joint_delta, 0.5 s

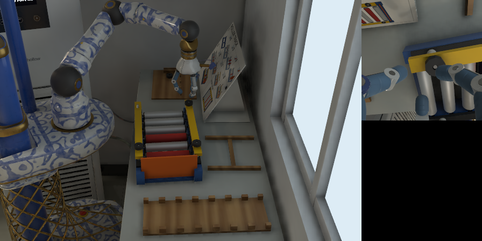R joints -36 62 -91 101 62 86 92, 493 -130 153, -1 0 -100, -91 -41 1, 41, tips 0 -29 147, 25 14 146, -25 15 147. Torso joints 492. Base. Camera -302 -1437 1071, 41 71 -57, 87 -50 0

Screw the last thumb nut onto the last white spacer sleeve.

R420449544478452466188501t500501500i500500500m500500500
